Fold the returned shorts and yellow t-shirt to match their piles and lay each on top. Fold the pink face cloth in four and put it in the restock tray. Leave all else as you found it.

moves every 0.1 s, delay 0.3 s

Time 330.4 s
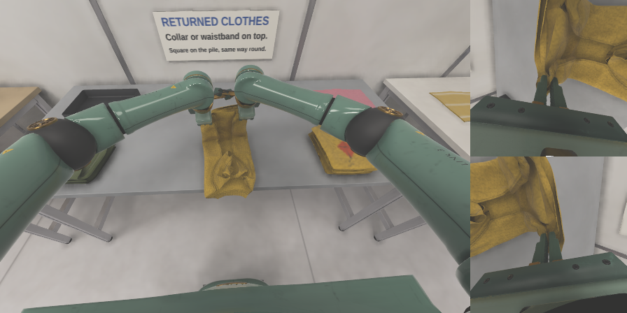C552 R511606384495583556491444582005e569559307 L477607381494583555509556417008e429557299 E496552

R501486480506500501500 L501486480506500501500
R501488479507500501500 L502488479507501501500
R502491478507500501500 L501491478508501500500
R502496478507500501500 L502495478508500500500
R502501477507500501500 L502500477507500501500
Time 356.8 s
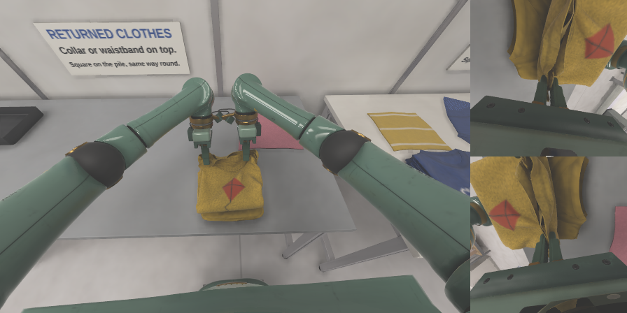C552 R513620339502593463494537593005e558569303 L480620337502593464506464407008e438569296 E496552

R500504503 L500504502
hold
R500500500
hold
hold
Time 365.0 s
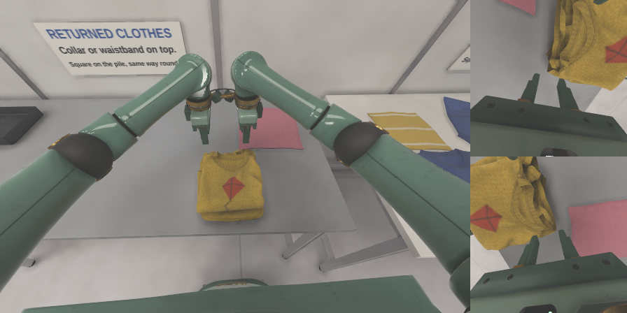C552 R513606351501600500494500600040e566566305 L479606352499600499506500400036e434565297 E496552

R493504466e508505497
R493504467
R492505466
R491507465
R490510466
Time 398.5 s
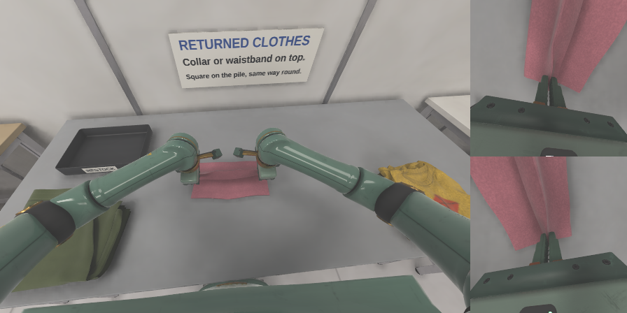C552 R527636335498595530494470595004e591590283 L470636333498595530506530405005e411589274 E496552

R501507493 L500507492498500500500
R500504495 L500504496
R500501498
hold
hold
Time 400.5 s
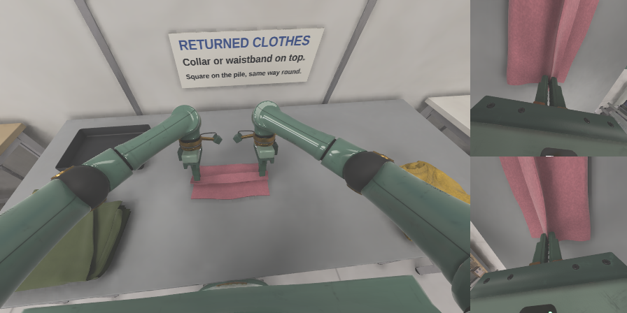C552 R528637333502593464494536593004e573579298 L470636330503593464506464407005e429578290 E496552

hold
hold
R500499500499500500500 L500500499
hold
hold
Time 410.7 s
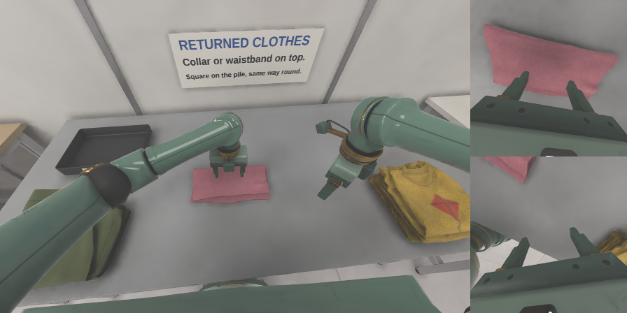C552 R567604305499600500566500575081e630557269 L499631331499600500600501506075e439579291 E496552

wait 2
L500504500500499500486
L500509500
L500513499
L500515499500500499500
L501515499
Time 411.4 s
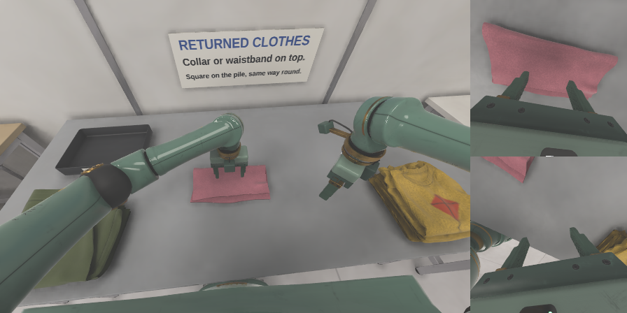C552 R567604305500600500566500575081e630557269 L499632331500600500600500506074e439580290 E496552

L501515499
L501513499
L500511500
L500506499
L500502499
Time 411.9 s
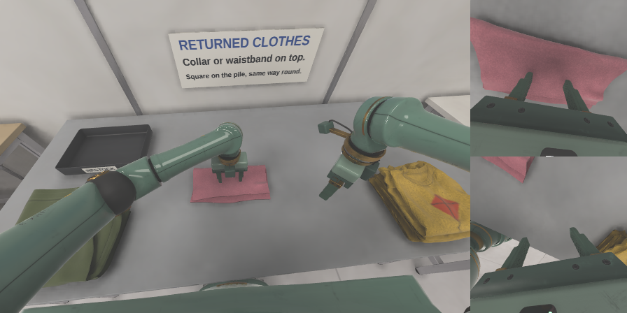C552 R567604305500600500566500575081e630557269 L499640331500600500600500507061e440583288 E496552

hold
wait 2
L500501500
L500502500
hold
L500501499
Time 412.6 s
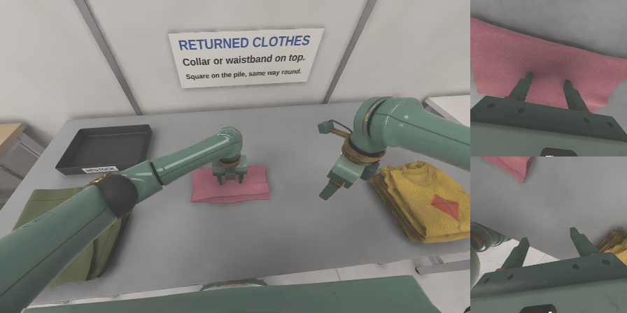C552 R567604305500600500566500575081e630557269 L499643331500600500600500507061e441584287 E496552

hold
L500502500
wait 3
L500502499500500500490
R500500500 L500502499500500500490
L500502499500500500490
L500502500500500500490
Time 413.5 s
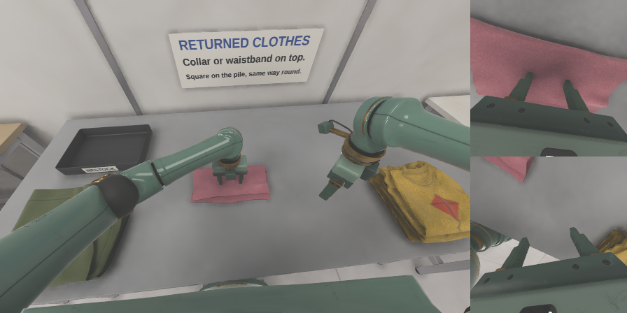C552 R567604305500600500566500575081e630557269 L499643331500600500600500507061e441584287 E496552

L500502500500500500490
L499502500500500500490
L499503500500500500490
L499503499500500500490
L499502499500500500490
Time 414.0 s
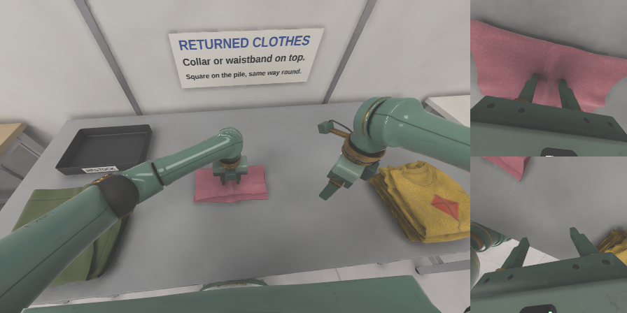C552 R567604305500600500566500575081e630557269 L500643331500600500600500507032e441584287 E496552

L499502500500500500490
L500503500500499500490
L499503500500499500492
L499503499500500500492
L499502500500500500492
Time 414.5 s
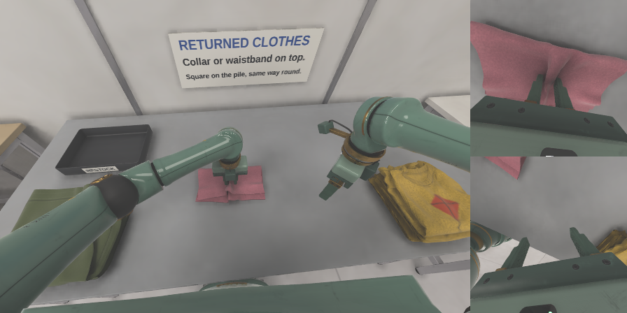C552 R567604305500600500566500575081e630557269 L499643331500600500600500506015e441584287 E496552

L499502500500500500494
L499503500500500500494
L499503499500500500495
L499503499499500500495
L499502500499499500495
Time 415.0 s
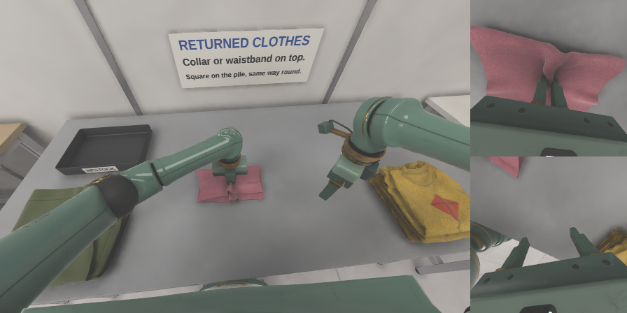C552 R567604305500600500566500575081e630557269 L499643331501600500600499507010e441584287 E496552

hold
L499503499
hold
hold
L499503499500500501500
hold
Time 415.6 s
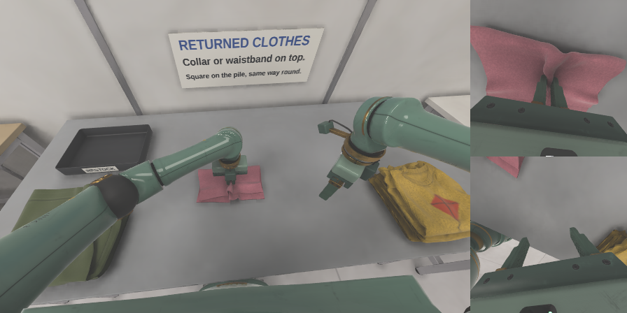C552 R567604305500600500566500575081e630557269 L499643331501600500600499507009e441584287 E496552

hold
hold
L499502499
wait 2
L499498500
L499493500
L499487500
L499482499
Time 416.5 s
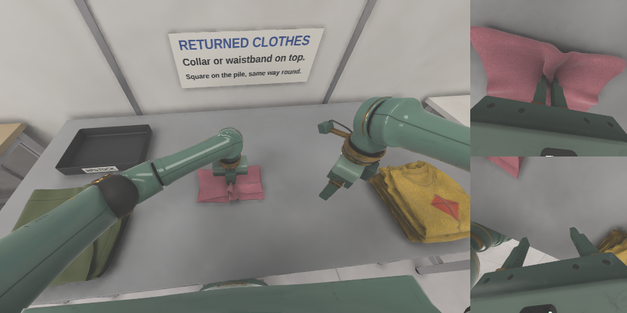C552 R567604305500600500566500575081e630557269 L499643331500600500600500507009e441584287 E496552

L499479500
L499478500
L499478500
L499478500
L499479500
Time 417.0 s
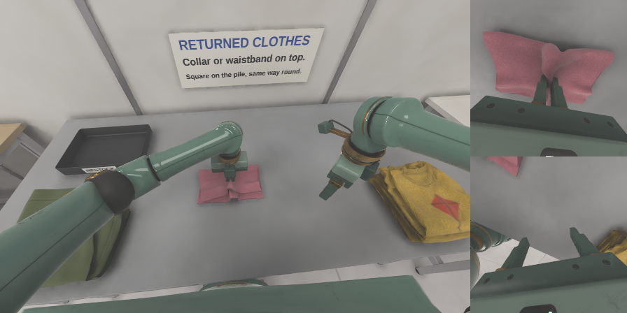C552 R567604305500600500566500575081e630557269 L499636331500600500600500507009e439582289 E496552

L498479500
L497478500
L496478501
L496478500
L496478501
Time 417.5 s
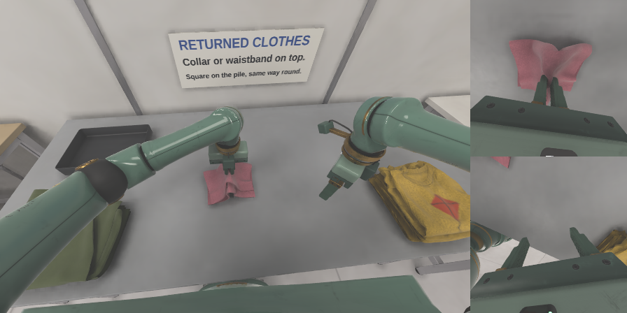C552 R567604305500600500566500575081e630557269 L499625331500600500600500507009e437576292 E496552

L495479501499499500500
L494480501
L493480501
L492481501
L491483501500499500500
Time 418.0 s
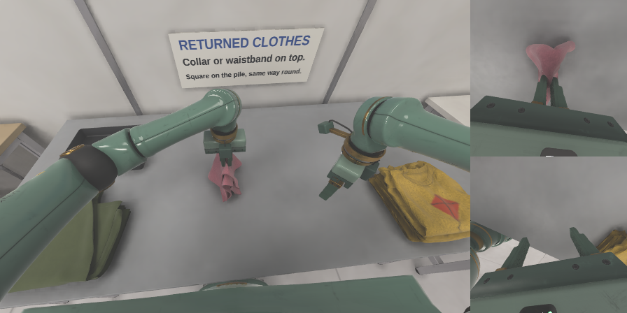C552 R567604305500600500566500575081e630557269 L496614331500600500600500507009e434569295 E496552

L489484501500498500500
L487485502e490492501
L485485502500499500500e489493500
L484486502500499500500
L483487502500498500500
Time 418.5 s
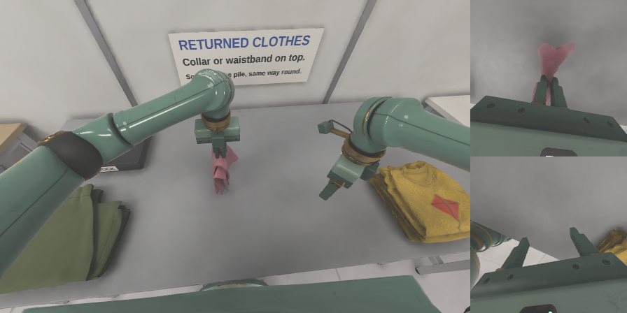C552 R567604305500600500566500575081e630557269 L491604332500600500600500509009e428562297 E496552

L485490502
L489493501
L494497501
hold
hold
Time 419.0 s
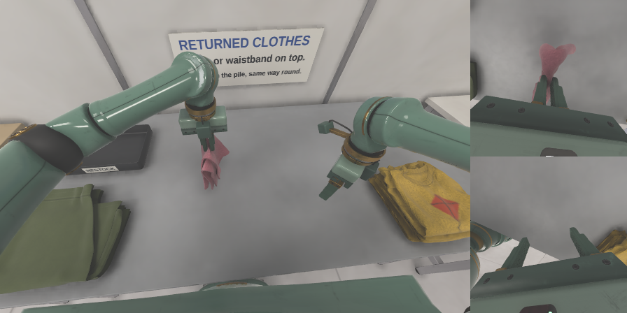C552 R567604305500600500566500575081e630557269 L483597333501600500599499511009e422558297 E496552

L500499499
L500499499500499500500
hold
hold
hold
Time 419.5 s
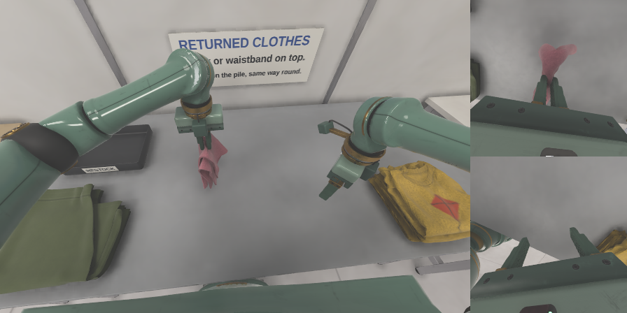C552 R567604305500600500566500575081e630557269 L482597334501600500599499511009e421558297 E496552

hold
hold
hold
hold
hold
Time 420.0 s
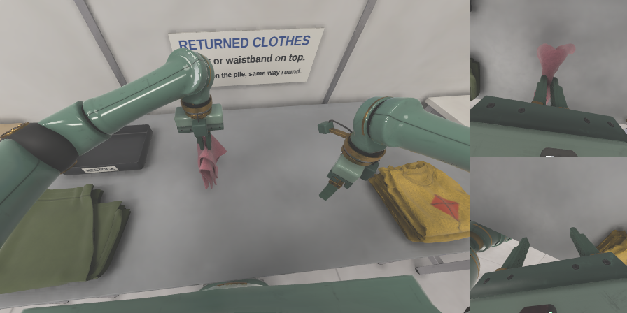C552 R567604305500600500566500575081e630557269 L482597334500600500599500512009e421558297 E496552

hold
hold
hold
hold
hold
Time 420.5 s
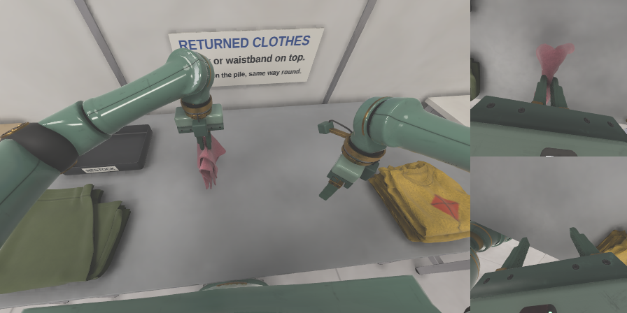C552 R567604305500600500566500575081e630557269 L482597334500600500599500512009e421558297 E496552

hold
hold
hold
hold
hold
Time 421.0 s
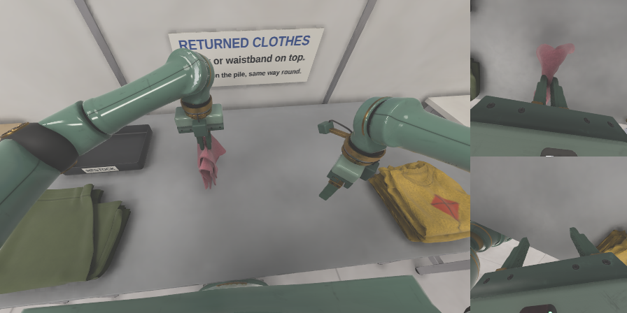C552 R567604305500600500566500575081e630557269 L482597334500600500599500512009e421558297 E496552

hold
L499499500
L493499503
L486498506500498500500
L479497509500497500500
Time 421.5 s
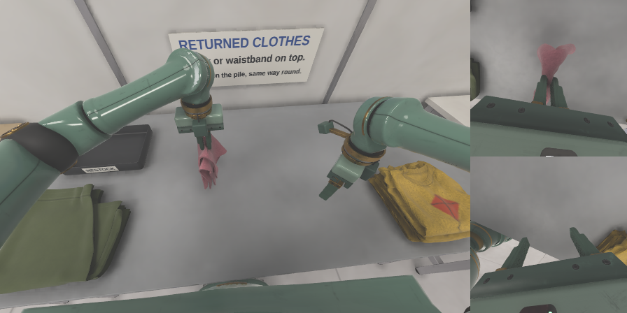C552 R567604305500600500566500575081e630557269 L482597334500600500599500512009e421558297 E496552

L474496512500497500500
L470496513500497501500e486500495
L468496514500497501500
L469497514500496501500
L469496515501496500500
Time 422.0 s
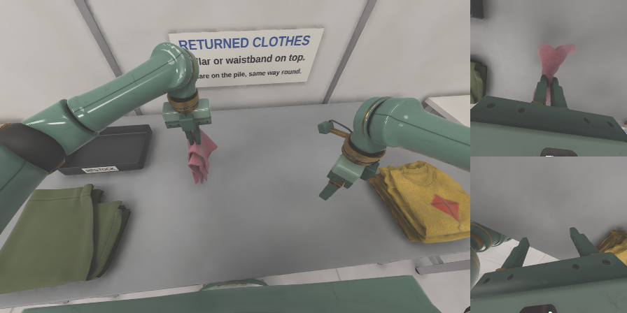C552 R567604305500600500566500575081e630557269 L473596338501600500599499515009e417557296 E496552

L468496514501496500500
L468496514500497500500
L469496514500497501500
L469496514500496501500e494500496
L469496514501496501500
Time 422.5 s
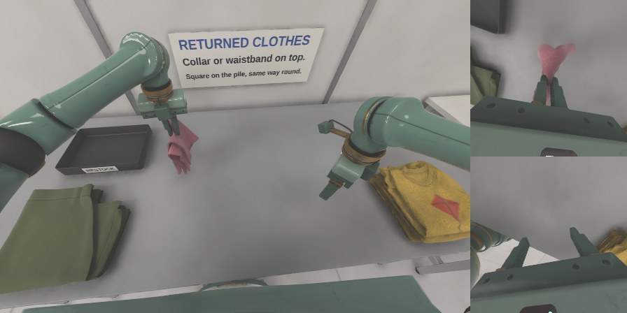C552 R567604305500600500566500575081e630557269 L456594346500600500598500521009e410556293 E496552

L469496514501496500500
L469496514501497500500
L471496513500497500500
L476496511500497501500
L483497508
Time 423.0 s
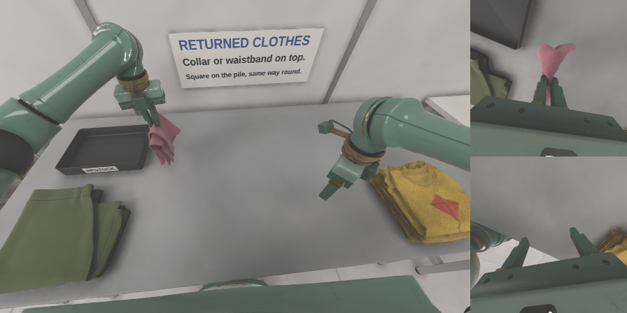C552 R567604305500600500566500575081e630557269 L440592353500600500596500527009e406555292 E496552

L491499503
L497499501501499500500
hold
L500499499500499500500
hold
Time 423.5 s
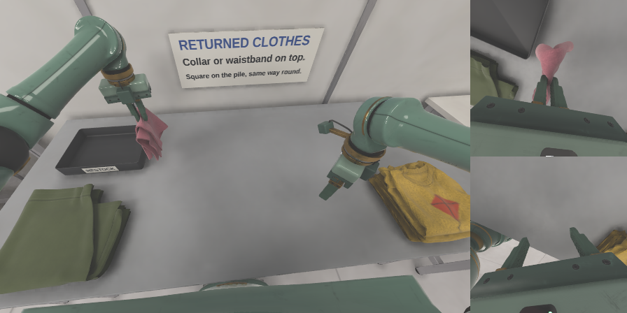C552 R567604305500600500566500575081e630557269 L431591358500600500596500529009e406553292 E496552

hold
hold
B500503499
B500509496
B499519492
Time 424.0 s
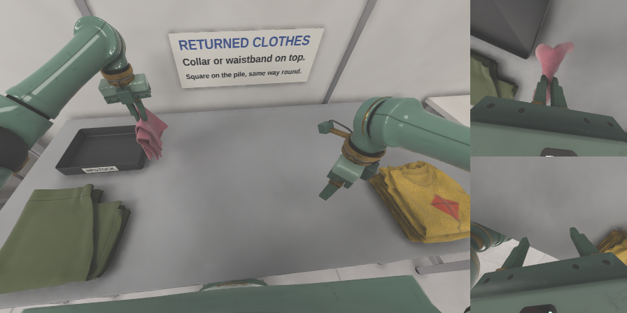C552 R567604305500600500566500575081e630557269 L431591358500600500595500530009e406553292 E496552

B499529487
R498499499500500499500 B499538483
B499545480
B499551477
B499556475
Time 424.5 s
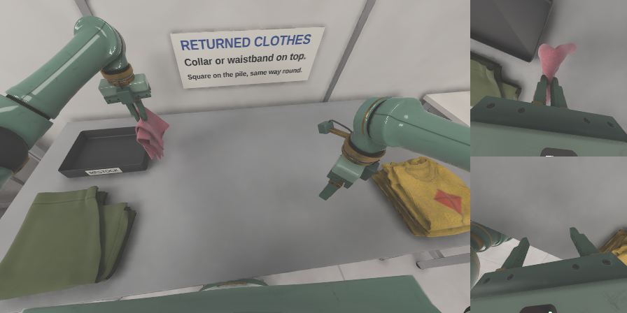C552 R567604305499600500566500575081e631557270 L431591358500600500595500530009e407553291 E496552

B499559474
B499560474
B499558475
B499555476
B499550478
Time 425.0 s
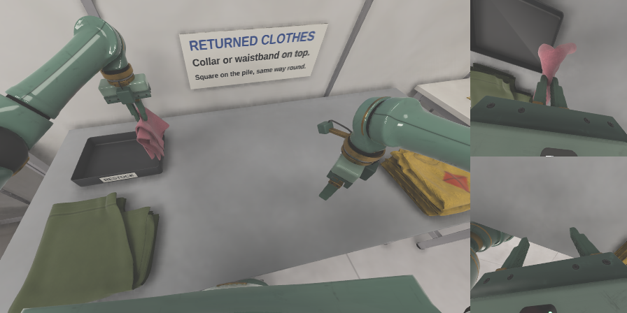C552 R567604305500600500566500575081e632557271 L431591358500600500595500531009e408553291 E496552

L501499500500501500500 B499544481
B500535485
B500526489
B499516493
hold
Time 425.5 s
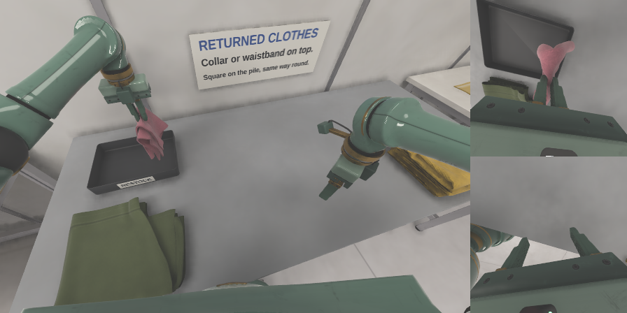C552 R568604305500600500566500575081e632557270 L431591358500600500595500530009e408553291 E496552

hold
hold
hold
hold
R499499499
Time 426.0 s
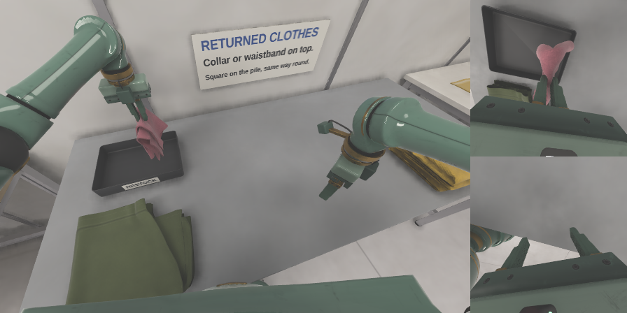C552 R567604305500600500566500575081e629557269 L431591358500600500595500530009e405553292 E496552

hold
hold
hold
hold
hold
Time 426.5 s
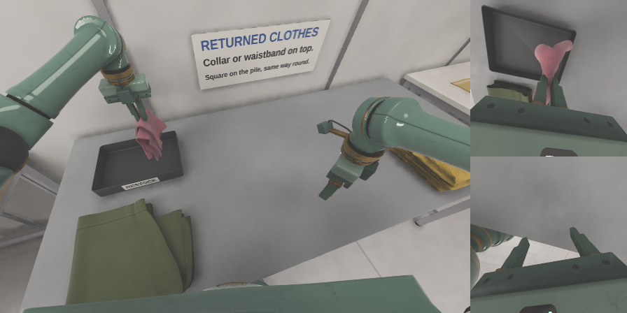C552 R567604305500600500566500575081e629557269 L431591358500600500595500530009e406553292 E496552

hold
hold
hold
hold
hold
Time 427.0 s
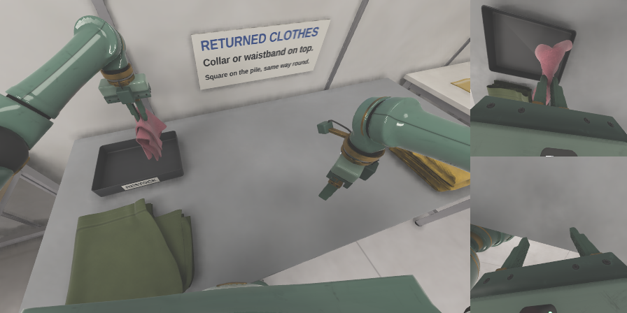C552 R567604305500600500566500575081e630557269 L431591358500600500595500530009e406553292 E496552

hold
hold
hold
hold
hold
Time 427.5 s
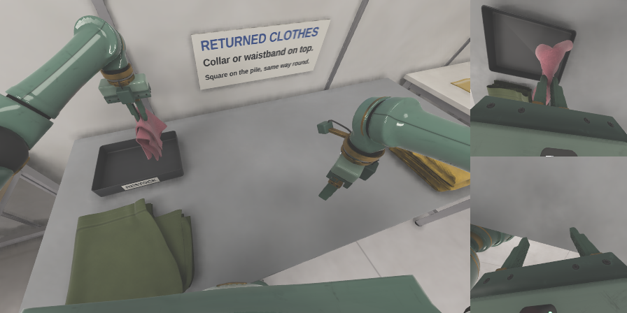C552 R567604305500600500566500575081e630557269 L431591358500600500595500530009e406553292 E496552

hold
L500503500500500499500
L501508500501500498500
L501514500501500496500
L501517500502501495500
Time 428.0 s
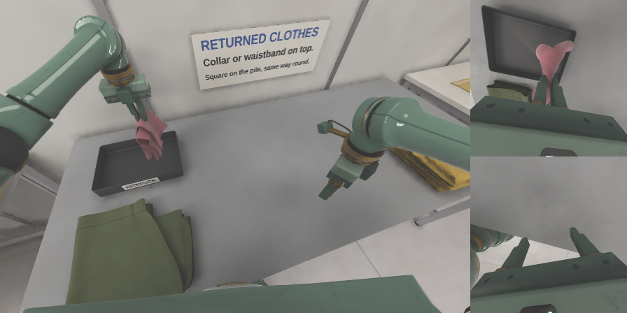C552 R567604305500600500566500575081e630557269 L431591358500600500595500530009e406553292 E496552

L501518501502501495500
L501518501502500495500
L501518500502500494500
L499518499503500493500
L497517498503500492500
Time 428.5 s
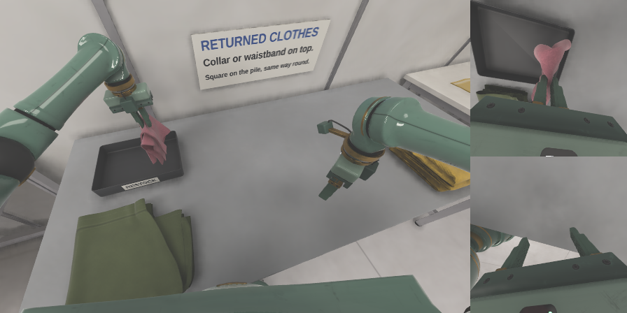C552 R567604305500600500566500575081e630557269 L432600358508600502595492530009e405560289 E496552

L495517498503500491500
L493516497503500491500
L491515497503500491500
L490513496503500492500
L488512496503500493500
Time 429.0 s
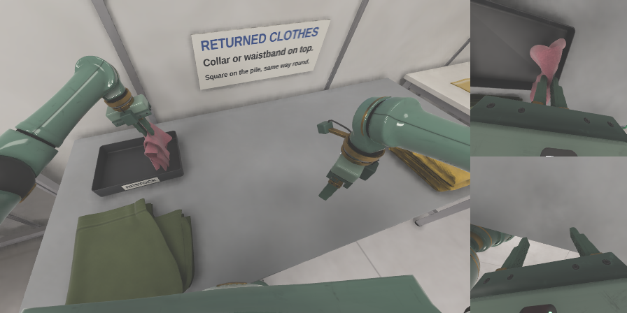C552 R567604305500600500566500575081e630557269 L430609358520598506593479529009e402565285 E496552

L487512495502500494500
L486511495502500494500
L487511495502500494500
L487512495502500494500
L487512495501499495500
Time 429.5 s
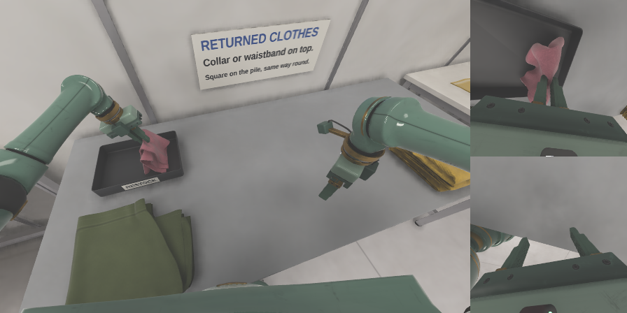C552 R567604305500600500566500575081e630557269 L424616356533594510590466528009e398571279 E496552

L487512495501499496500
L486512495501500497500
L486512495501500497500
L487511495501500496500
L487512495502500496500
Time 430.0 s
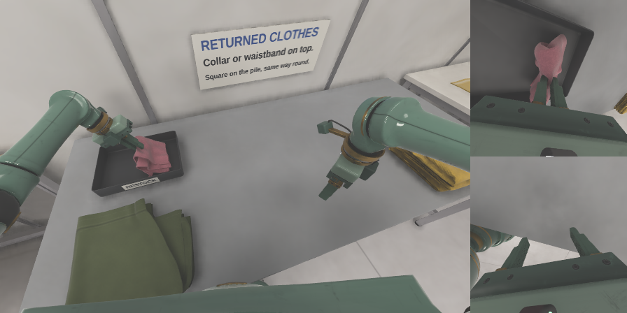C552 R567604305500600500566500575081e630557269 L417622354541590513586457527009e395574274 E496552

L487512496502500497500
L486512496501500497500
L487512495
L487513495501500498500
L487513495501500498500
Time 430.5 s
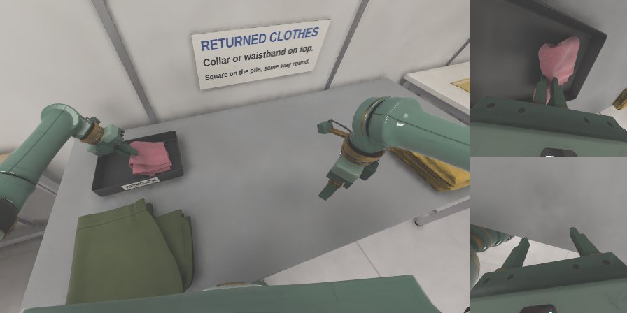C552 R567604305500600500566500575081e630557269 L410629352546587515583451526009e394576272 E496552

L489512496501500498500
L491509497500499498500
L493506497
L496503498
hold
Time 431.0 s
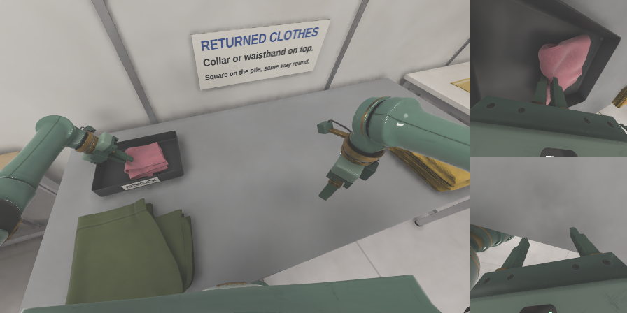C552 R567604305500600500566500575081e630557269 L404635350550585516581448525009e395577271 E496552

hold
hold
L502496501
L505491502
L508486503
L510483503501501499500
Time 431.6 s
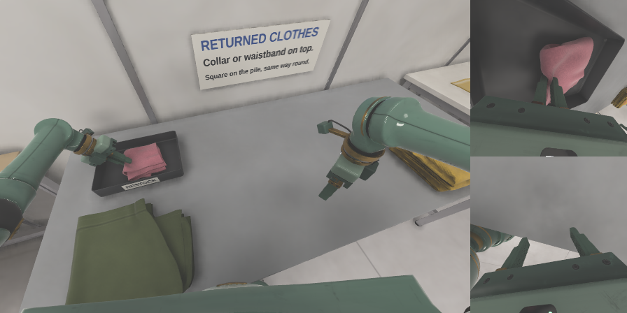C552 R567604305500600500566500575081e630557269 L403636349550585516581447526009e395577272 E496552

L510481503
L511481504
L512482504
L513482504
L513481504
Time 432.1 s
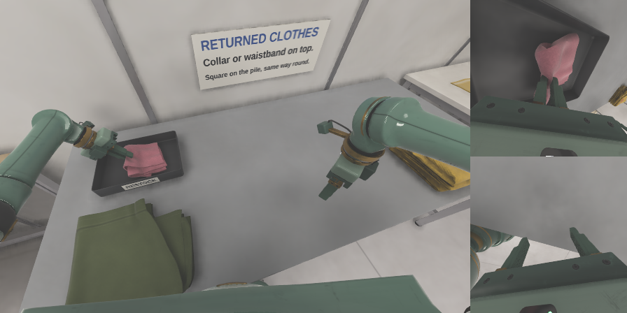C552 R567604305500600500566500575081e630557269 L407629351551585516581447525009e393576271 E496552

L513481504
L512481504
L513482504
L514482504
L514483505
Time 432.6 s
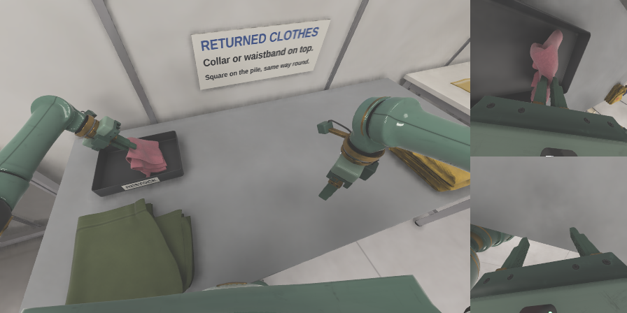C552 R567604305500600500566500575081e630557269 L413619353551585516581447525009e393574272 E496552

L514483505
L515484504
L516485505
L516486505
L516487506
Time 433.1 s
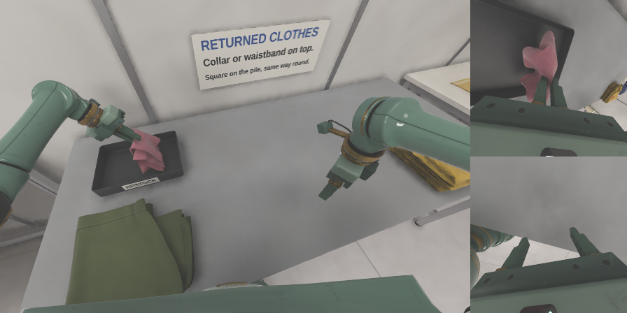C552 R567604305500600500566500575081e630557269 L420611356551585516581447525009e393572274 E496552

L516488505
L514491504
L511493503
L506496502
hold
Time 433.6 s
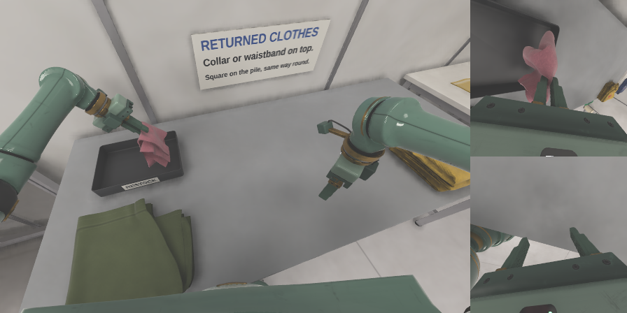C552 R567604305500600500566500575081e630557269 L429604358551585516581447525009e395570278 E496552

hold
hold
hold
hold
hold
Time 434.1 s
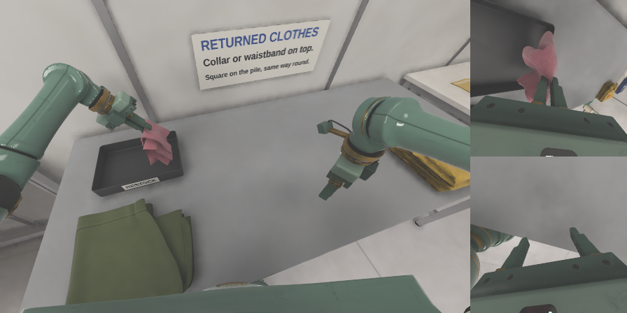C552 R567604305500600500566500575081e630557269 L431603359551585516581447525009e397569279 E496552

hold
hold
hold
hold
hold
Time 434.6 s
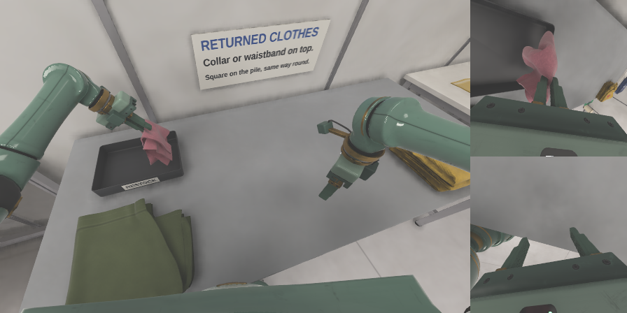C552 R567604305500600500566500575081e630557269 L431603359551585516581447525009e396569279 E496552

hold
hold
L503495500
L507490501500500500500
L511485503500500501500
